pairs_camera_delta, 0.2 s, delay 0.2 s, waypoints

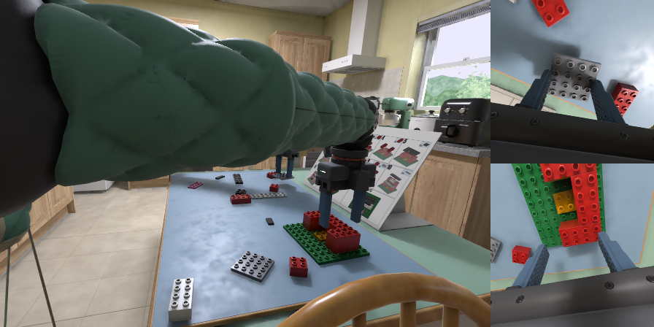R 203 117 507, -3 98 22, 94 -5 33, 72. L 157 38 973, -3 97 22, -52 -21 83, 57. Camera 309, 3 -97 -22

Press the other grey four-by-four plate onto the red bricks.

R: position x=-38 y=-14 z=-19 rotation rx=+0.2 ry=-7.3 rz=-1.6 | L: position x=+9 y=-8 z=-47 rotation rx=-0.1 ry=-0.2 rz=-0.1 grip=-10
